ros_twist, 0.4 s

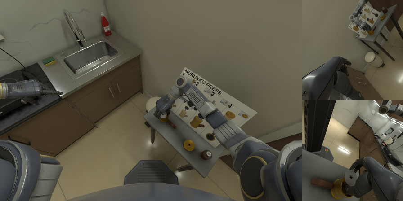R 433 -71 91, -2 2 -100, -52 85 3, 46, tips 15 16 124, 24 77 125, 6 77 125, -10 40 63, -21 39 57. L 421 491 284, 28 -1 -96, -43 89 -14, 72, tips 15 12 123, 15 -105 124, 6 -44 75, -9 -40 67, -22 -39 60. Base. Head 0 57. Camera 103 2 762, 54 0 -84, 0 -100 0

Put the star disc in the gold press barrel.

right_twist: {linear: {x: 0.000, y: -0.003, z: 0.024}, angular: {x: 0.00, y: 0.00, z: -0.02}}
right_gripper: {position: 0.031}
right_thumb: {thumb_x: 0.000, thumb_y: 0.000, thumb_z: 0.000}
right_index: {index_x: 0.000, index_y: 0.000, index_z: 0.000}
right_middle: {middle_x: 0.000, middle_y: 0.000, middle_z: 0.000}
right_ring: {ring_x: 0.000, ring_y: 0.000, ring_z: 0.000}
right_little: {little_x: 0.000, little_y: 0.000, little_z: 0.000}
left_twist: {linear: {x: 0.000, y: 0.000, z: 0.000}, angular: {x: 0.00, y: 0.00, z: 0.00}}
left_gripper: {position: 0.072}
left_thumb: {thumb_x: 0.000, thumb_y: 0.000, thumb_z: 0.000}
left_index: {index_x: 0.000, index_y: 0.000, index_z: 0.000}
left_middle: {middle_x: 0.000, middle_y: 0.000, middle_z: 0.000}
left_ring: {ring_x: 0.000, ring_y: 0.000, ring_z: 0.000}
left_little: {little_x: 0.000, little_y: 0.000, little_z: 0.000}
cmd_vel: {linear: {x: 0.000, y: 0.000}, angular: {z: 0.000}}
head: {pan: 0.00, tilt: 0.00}
